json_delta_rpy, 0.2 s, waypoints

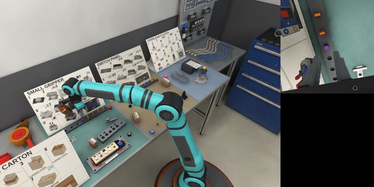R 712 436 88, 0 0 -100, -100 -7 0, 25. Base. Camera -146 615 975, 59 -45 -67, -61 -80 0

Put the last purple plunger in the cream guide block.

{"arm": {"position": {"x": 2.1, "y": 0.0, "z": -18.0}, "rotation": {"roll": 0.0, "pitch": -0.4, "yaw": 0.5}}}
